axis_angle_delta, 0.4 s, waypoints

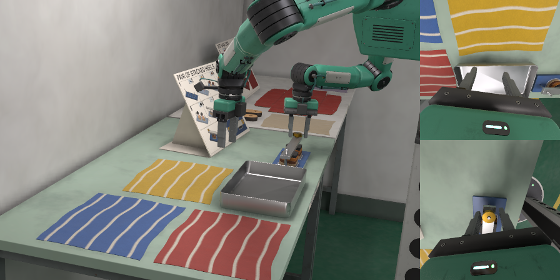R 336 -141 78, 0 0 -100, -93 -36 0, 42. L 421 333 150, 0 0 -100, -8 -100 0, 61. Base. Camera -165 1933 614, 36 -90 -26, -92 -39 6

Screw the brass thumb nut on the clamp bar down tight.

right position: 0.2 0.4 0.1; rotation: -0.98 0.06 -0.17 0.1
left position: 0.0 0.1 0.0
base: 0.0 0.0 0.0
